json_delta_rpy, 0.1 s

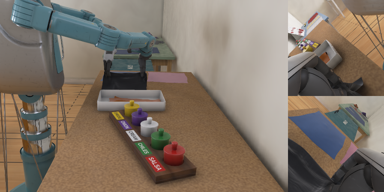R 558 74 87, 0 0 -100, 21 98 0, 0, tips 15 37 124, 17 51 125, 5 48 125. L 373 91 87, 0 0 -100, 18 98 0, 0, tips 16 -36 124, 21 -49 125, 7 -47 125. Base. Camera 228 -1358 458, 22 92 -32, 97 -22 3

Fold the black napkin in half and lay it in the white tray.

{"right": {"position": {"x": 2.0, "y": -5.8, "z": 5.1}, "rotation": {"roll": 0.0, "pitch": -0.2, "yaw": 0.9}}, "left": {"position": {"x": 1.1, "y": -4.2, "z": 5.3}, "rotation": {"roll": 0.0, "pitch": 0.4, "yaw": 1.2}}}
